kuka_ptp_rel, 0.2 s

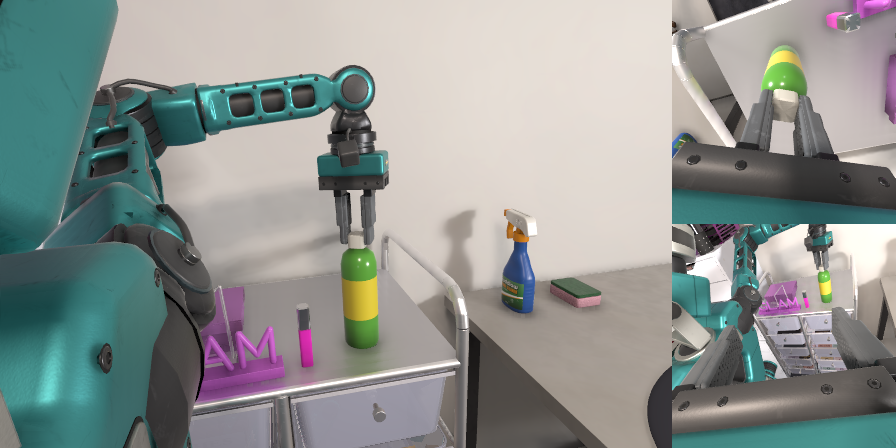R joints 69 28 -16 108 -51 85 -10, 317 -72 382, -31 93 -21, 95 29 -13, 94. L joints 36 118 -28 103 114 -94 63, 280 518 180, 1 0 -100, -89 45 -1, 25. Torso joints 119. Camera 149 -61 357, 16 95 -26, 98 -18 -6

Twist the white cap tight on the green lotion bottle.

L: PTP_REL {A1 2.31, A2 -1.95, A3 -0.33, A4 -0.08, A5 -1.64, A6 -2.21, A7 -19.05}
L: GRIP(0.0)
